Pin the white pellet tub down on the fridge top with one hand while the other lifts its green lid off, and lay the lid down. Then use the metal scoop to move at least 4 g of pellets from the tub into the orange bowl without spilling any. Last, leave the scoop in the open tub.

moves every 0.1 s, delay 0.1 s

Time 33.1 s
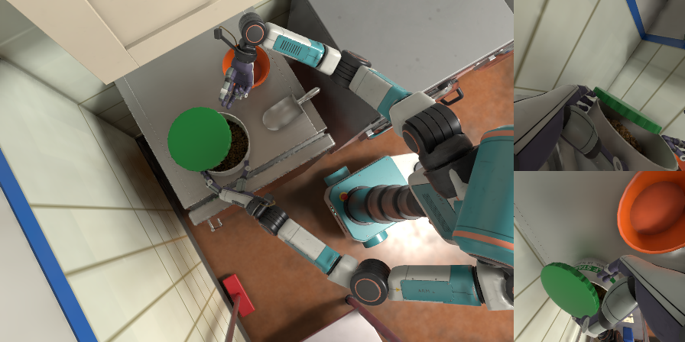C584 R475770336461508408506600507067t515506622i524588623m506589623r491532579l482532570e569765358 L476785287475526593597512522093t520520618i524383611m505393621r488395620l472398598e578757206

R483507503498495499500t500508500i500494500m500495500
R484507503498495499500t500506500i500494500m500495500
R484507503498495500500t500501500r500500498l500501500
R484508502498494500500t500495500m500499500r500500499
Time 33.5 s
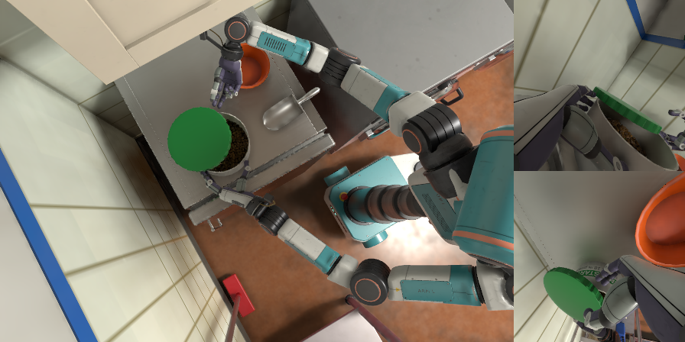C584 R468773337468505405506600504052t515514622i524581623m506581623r491532579l482532570e559759357 L476785287475526593597512522093t520520618i524383611m505393622r488395620l472398598e578757206

R483508502499494500500t500497500m500499500
R483507503499495500500t500503500l500500501
R484507502498496499500t500510499i500495500m500495499r500499498l500499500
R485506500498496499500t500501500i500500501m500499500r500500499l500500501
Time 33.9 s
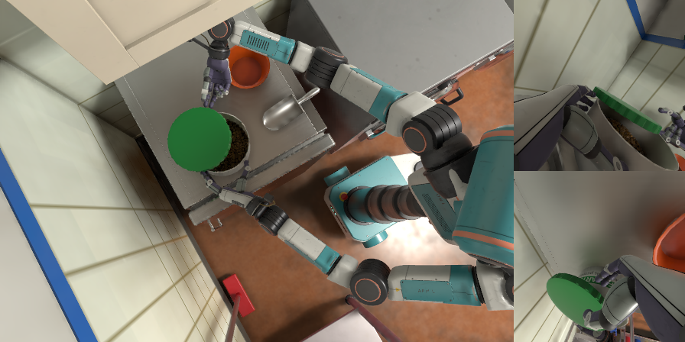C584 R461777338477503403507600501049t515515622i524579623m506579623r491532579l482532570e547751353 L476785287475526593597512522093t520520618i524383611m505393622r488395620l472398598e578757206

R486505497499496500500t500500499i500500501
R491503494t500498500i500502500m500502500
R495501491500499500500
R497501489
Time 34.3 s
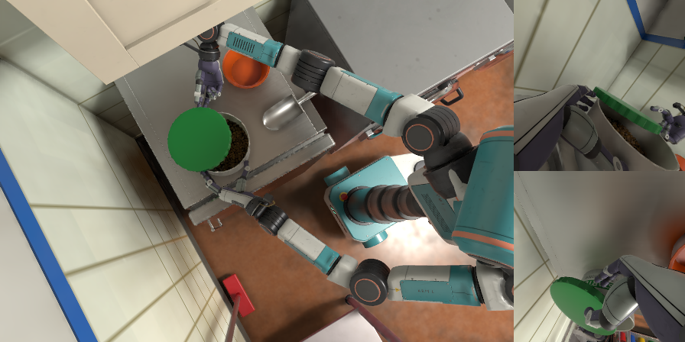C584 R456778336481501402507600500049t515515622i524579623m506580623r491532579l482532570e539745348 L476785287475526593597512522093t520520618i524383611m505393622r488395620l472398598e578757206

R498500489
R498499489 L500499500
R498499490 L500499500
R499500494
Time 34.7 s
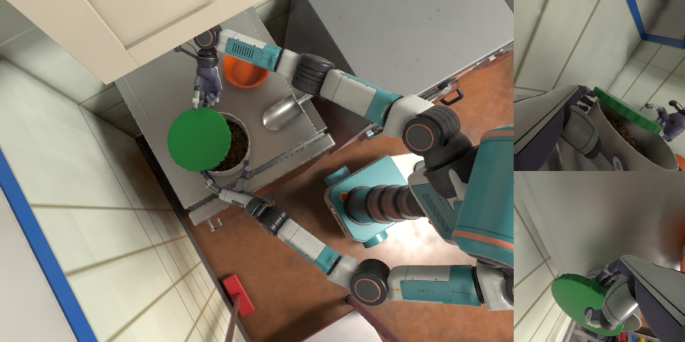C584 R455778331481502402507600500050t515515622i524580623m506580623r491532579l482532570e540748347 L476785287475526593597512522093t520520618i524383611m505393622r488395620l472398598e578757206

hold
R501499500
hold
hold
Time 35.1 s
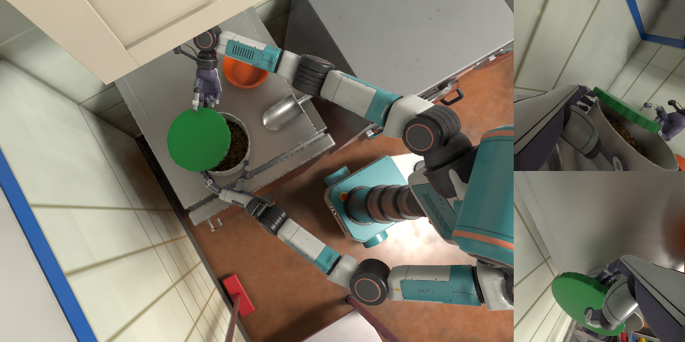C584 R455778331481501402507600500050t515515622i524580623m506580623r491532579l482532570e540748347 L476785287475526593597512522093t520520618i524383611m505393622r488395620l472398598e578757206

hold
hold
hold
hold
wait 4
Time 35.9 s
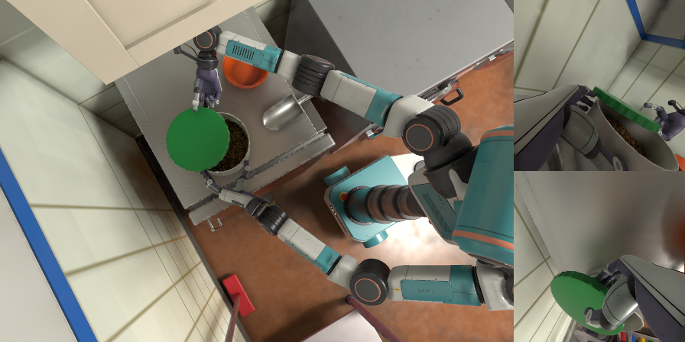C584 R455778331481501402507600500050t515515622i524580623m506580623r491532579l482532570e540748347 L476785287475526593597512522093t520520618i524383611m505393622r488395620l472398598e578757206

hold
hold
hold
hold
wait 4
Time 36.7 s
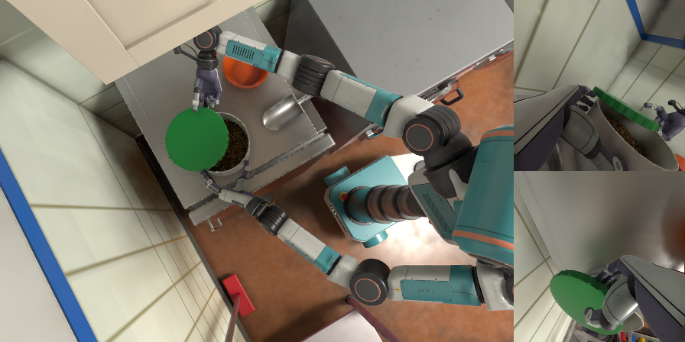C584 R455778331481501402507600500050t515515622i524580623m506580623r491532579l482532570e540748347 L476785287475526593597512522093t520520618i524383611m505393622r488395620l472398598e578757206

hold
hold
hold
hold
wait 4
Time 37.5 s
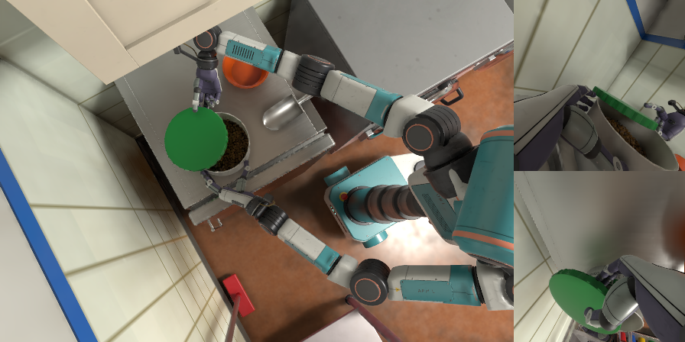C584 R455778331481501402507600500050t515515622i524580623m506580623r491532579l482532570e540748347 L476785287475526593597512522093t520520618i524383611m505393622r488395620l472398598e578757206

hold
hold
hold
hold
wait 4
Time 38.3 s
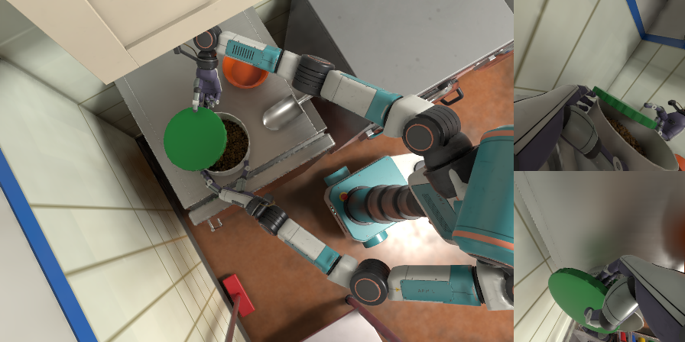C584 R455778331481501402507600500050t515515622i524580623m506580623r491532579l482532570e540748347 L476785287475526593597512522093t520520618i524383611m505393622r488395620l472398598e578757206

hold
hold
hold
hold
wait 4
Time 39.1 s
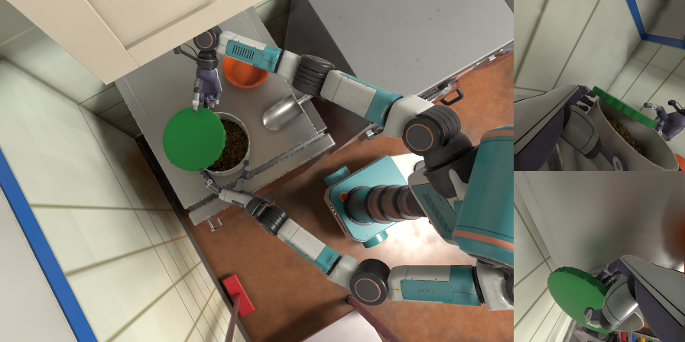C584 R455778331481501402507600500050t515515622i524580623m506580623r491532579l482532570e540748347 L476785287475526593597512522093t520520618i524383611m505393622r488395620l472398598e578757206

hold
hold
hold
hold
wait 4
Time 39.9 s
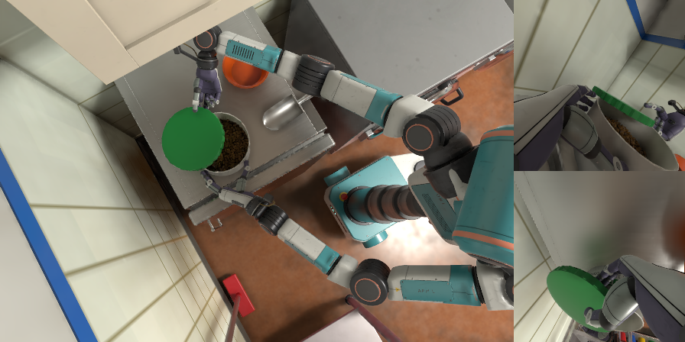C584 R455778331481501402507600500050t515515622i524580623m506580623r491532579l482532570e540748347 L476785287475526593597512522093t520520618i524383611m505393622r488395620l472398598e578757206

hold
hold
hold
hold
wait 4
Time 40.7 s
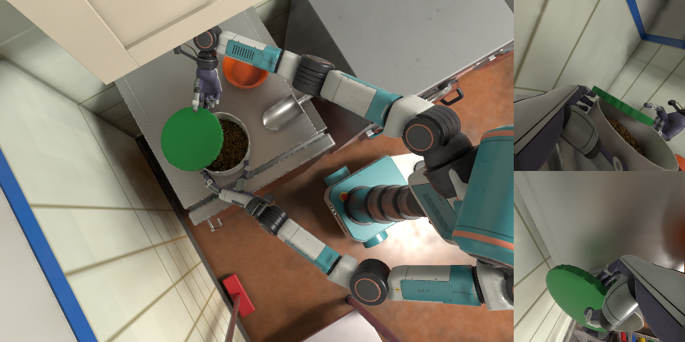C584 R455778331481501402507600500050t515515622i524580623m506580623r491532579l482532570e540748347 L476785287475526593597512522093t520520618i524383611m505393622r488395620l472398598e578757206

hold
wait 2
R499500499t500501500i500502500
R498501498t500504500i500498500m500496500
R498501498t500505500
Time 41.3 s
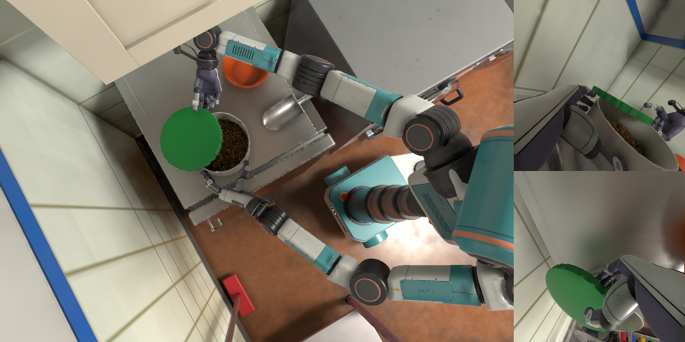C584 R455779331481502402507600500050t515515622i524580623m506580623r491532579l482532570e539748346 L476785287475526593597512522093t520520618i524383611m505393622r488395620l472398598e578757206

R498500498m500496500
Ri500497500m500496500
Ri500494500m500496500
Ri500493500m500496500
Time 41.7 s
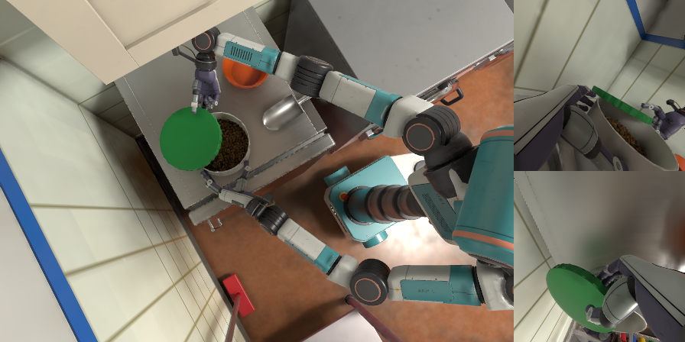C584 R454779330481501402507600500041t515520622i524577623m506574623r491532579l482532570e539747346 L476785287475526593597512522093t520520618i524383611m505393622r488395620l472398598e578757206

Rt500503500i500493500m500496500
Rt500504500i500493500m500496500
Rt500504500i500493500m500496500
Rt500504500i500493499m500496500
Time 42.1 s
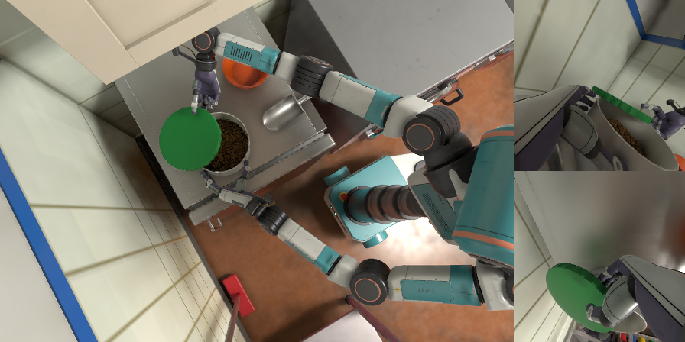C584 R454779330481501402507600500030t516523622i524567623m506569623r491532579l482532570e539747346 L476785287475526593597512522093t520520618i524383611m505393622r488395620l472398598e578757206

Rt499504500i500493499m500496500
Rt499505500i500495499m500496500
Rt500505500m500496500
Rt500499500i500503501m500496501
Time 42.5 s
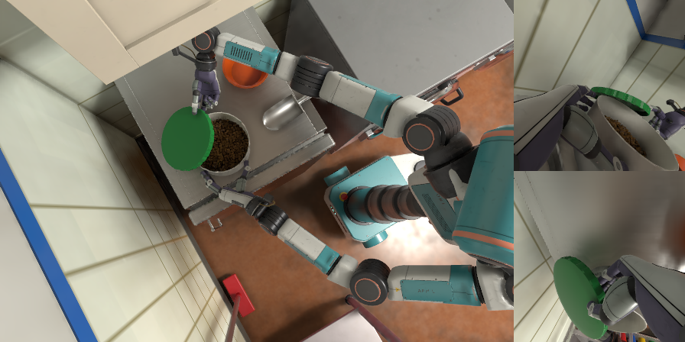C584 R454779330481501402507600500019t515527622i524560622m506564623r491532579l482532570e539747346 L476785287475526593597512522093t520520618i524383611m505393622r488395620l472398598e578757206

Rt500498500m500496501
Rm500495500
Rm500494500
Rm500494500
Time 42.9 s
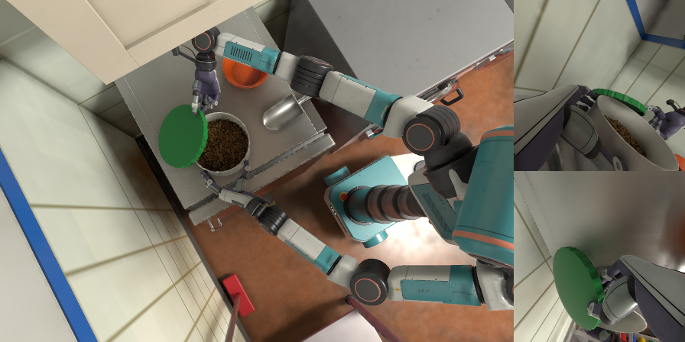C584 R454779330481501402507600500020t516526622i524563623m506558623r491532579l482532570e539747346 L476785287475526593597512522093t520520618i524383611m505393622r488395620l472398598e578757206

Rm500494500
Rt500509498i499495499m500498498r500499499
Rt501519495i499490498m499495496r500499496l501500497
Rt502527490i498486496m499491494l501499496
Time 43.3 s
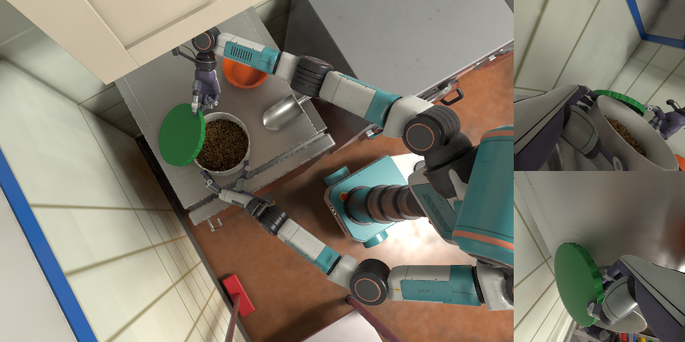C584 R454779330481501402507600500014t516528622i523562623m506552622r491531578l482532570e539747346 L476785287475526593597512522093t520520618i524383611m505393622r488395620l472398598e578757206

Rt502526490i498486496m499491495r500499496l502499496
Rt503526489i498487496m499490495r500499496l502499496
Rt503526489r500499496l501500496
Ri498490497r500499496l501499496
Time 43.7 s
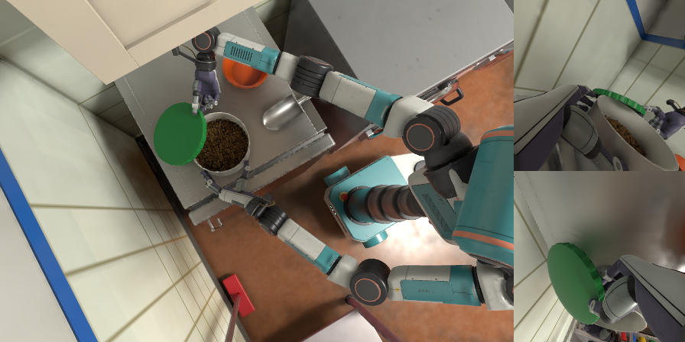C584 R454779330481501402507600499008t515530622i523557622m504550621r492530574l484531564e539747345 L476785287475526593597512522093t520520618i524383611m505393622r488395620l472398598e578757206

Rr500499496l501499496
Rt503527488r500499496l501500496
hold
Rr500499496l500500498
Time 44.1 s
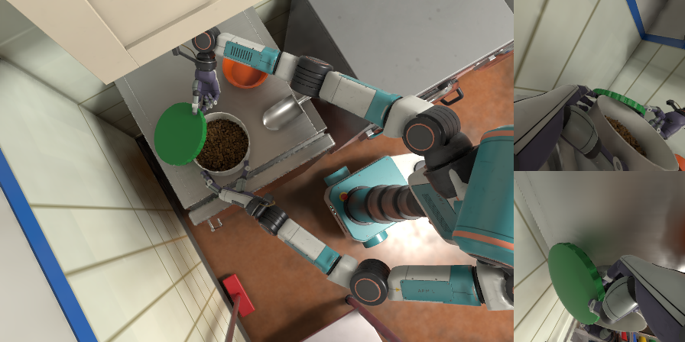C584 R454779330480500402507600499009t515530622i522557622m503549621r492529569l484531559e539747345 L476785287475526593597512522093t520520618i524383611m505393622r488395620l472398598e578757206

R501496501
R501490501502502500500r500500496l500500499
R501485501502503500500
R502483501501503500500
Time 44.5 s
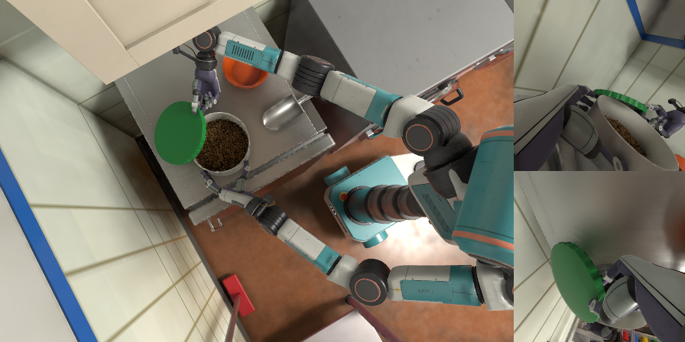C584 R454775330478501403507600500007t515530621i522555621m503549620r492528566l484530557e541749347 L476785287475526593597512522093t520520618i524383611m505393622r488395620l472398598e578757206

R501482502501505500500t502527488r500500497
R500482503501507500500
R499482505500509500500
R498484507500511500500t501524490i500495498m502493496
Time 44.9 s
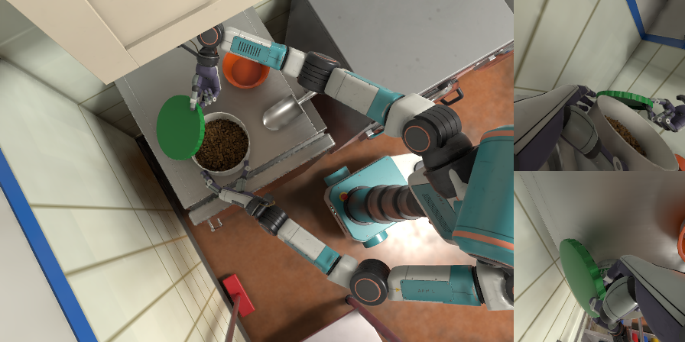C584 R454768331468502405507600499002t515534620i522554621m503547619r492528565l483531556e546752351 L476785287475526593597512522093t520520618i524383611m505393622r488395620l472398598e578757206

R497485508500512500500t501519492i500496499m502494497
R497486508500512500500t500514495i500496499m502497498
R498489506500510501500
Rt500516494i499494498m500496498
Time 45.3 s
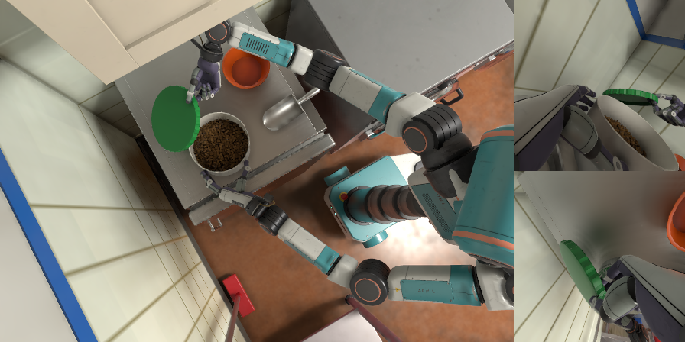C584 R452762335452502412507600498002t515535621i523555621m505548620r492528565l483531556e550755353 L476785287475526593597512522093t520520618i524383611m505393622r488395620l472398598e578757206

Rt500518492i499493498m500494497
Rt501520491i499491497m500493496
hold
R499500502500503500500t501523490i498489496m499490496 L502499496
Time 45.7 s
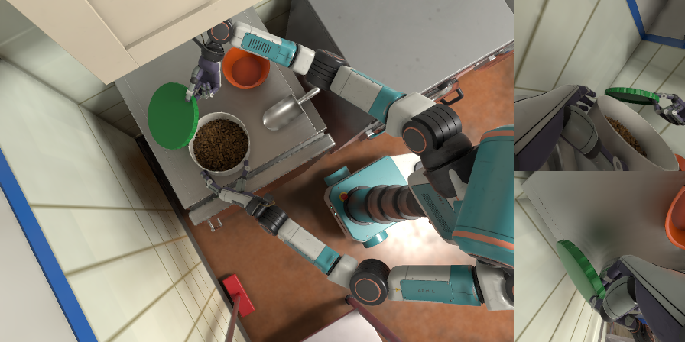C584 R452762335451502413507600498001t515535621i523555621m507548620r492528565l483531556e551755353 L476785287475526593597512522093t520520618i524383611m505393622r488395620l472398598e578757206

R496503506501509501500 L505497490
R494505509501513502500 L506496484
R493506511501515503500t501524489m500490494 L507495482
R492506512502516503500 L506492482
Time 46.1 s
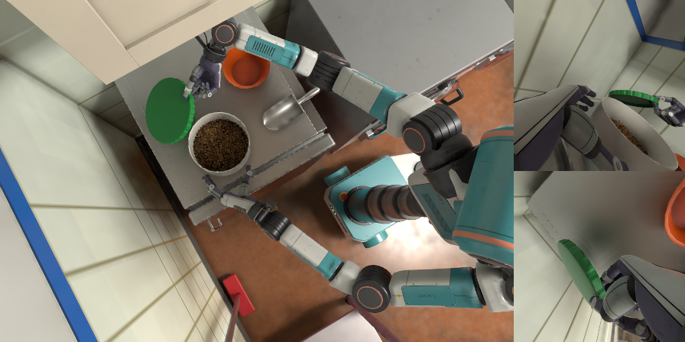C584 R449764339437501422504600499001t515535621i523554621m505547621r492528565l483531556e554759353 L478784281475526593597512522093t520520618i524383611m505393622r488395620l472398598e580759199

R492506511502516503500e513511501 L507489483
R492505511502516503500e512510500 L507483482
R493506511501516503500 L508479481
R493506511501516503500 L511478480501499500500
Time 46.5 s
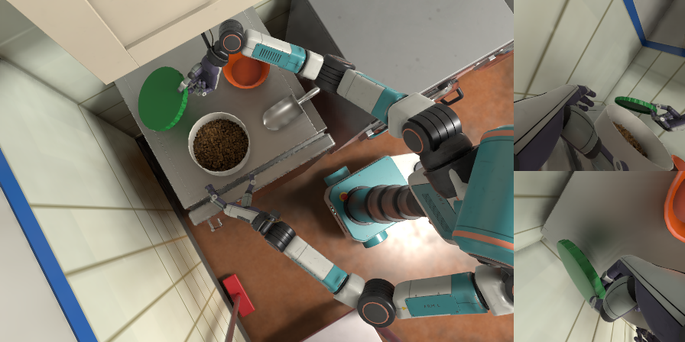C584 R444767344420500440500600501000t515535621i523554621m505547621r492528565l483531556e559764352 L481777273475527593597512522093t520520618i524383611m505393622r488395620l472398598e584760189

R492506511502516502500 L516482478501497500500
R492506511502516502500 L521487476500496500500
R492506510502516503500 L524491474500495500500
R492507510502516503500 L525493473500494500500
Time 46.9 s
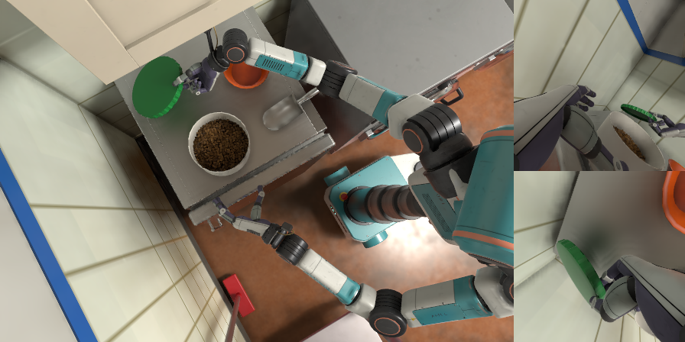C584 R440770350408499460497600504000t515535621i523554621m505547620r492528565l483531556e561768350 L489771263470526592595512528093t520520618i524383611m505393622r488395620l472398598e596769182

R491506510501516503500 L526494472500493500500
R492508509501515503500 L526494473500494501500e534519489
R494511508501513502500 L526495474501494500500e532515488
R496513506501510502500e497512481 L526495474501494500500
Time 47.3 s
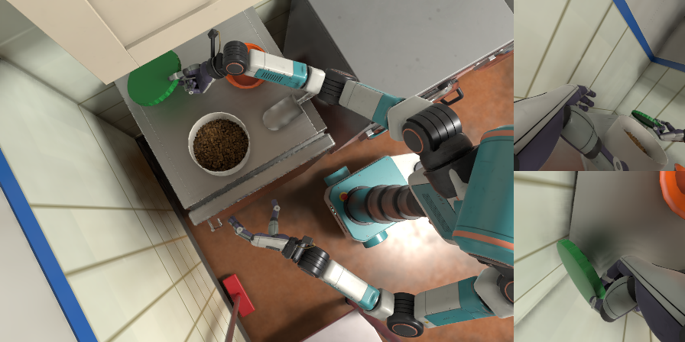C584 R436774355402495481494600507000t515535621i523554621m505547620r492528565l483531556e561772345 L500769250460526588592512538093t520520618i524383611m505393622r487395620l472398598e611779177

R499514503501506501500e497513477 L526494474500494500500
R501515500e497512478 L522495477500495500500
R502515499501501499500e498509484 L518496483500496500500
R503514499501500497500 L511498489500497500500
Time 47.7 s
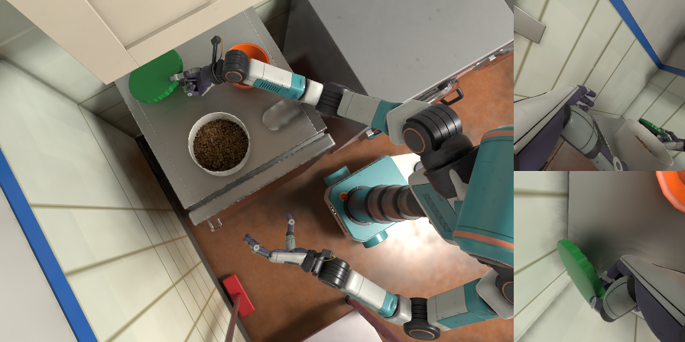C584 R436780356401495486494600508000t515535621i523554621m505547620r492528565l483531556e560777336 L510767240453527584588512545093t520520618i524383611m505393622r487395620l472398598e623782174

R504513499501500495500
R505514498501500493500i499492497m499489494 L501499500
R506514497501500490500
R506513497501500488500
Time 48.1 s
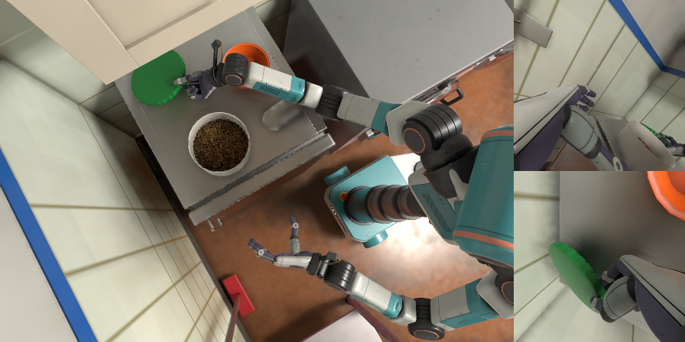C584 R438786355401505486504599510001t513535621i523552620m506549622r492528565l483531556e560777336 L511766239452527584588512546093t520520618i524383611m505393622r487395620l472398598e624783174

R505512498501500487500t504525489i499495499m498486492e489497494
R505511498502500486500e486496491 L500500500
R504510497502501486500t506526489m497484490
R503509497502501486500t508526489i498492497m498482489
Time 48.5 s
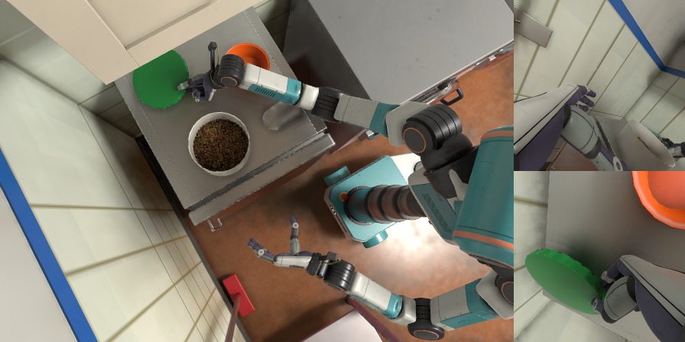C584 R440792353404523487522597512005t510534621i523554621m507552624r492528565l483531556e556775334 L511766239452526584588512546093t520520618i524383611m505393622r487395620l472398598e624783174

R503509498502500485500
R502509498502500485500
R502511498502500485500t510527488
R502509498501500488500
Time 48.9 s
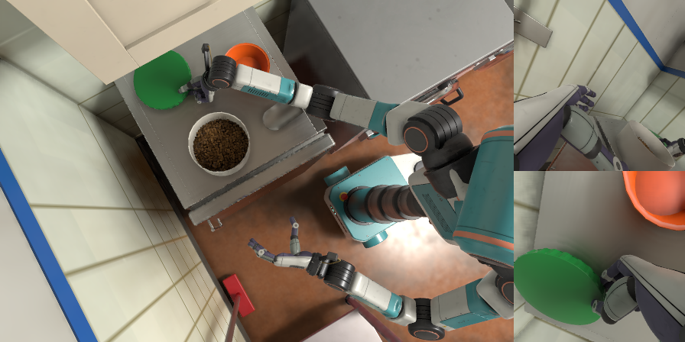C584 R441795353410541488539591515010t511531621i524559622m506554625r492528565l483531556e551771335 L511766239452526584588512546093t520520618i524383611m505393622r487395620l472398598e624783174

R501506499501500492500t510528489i498486496
Ri497485495m498478486
hold
hold
Rt510529489m497477485
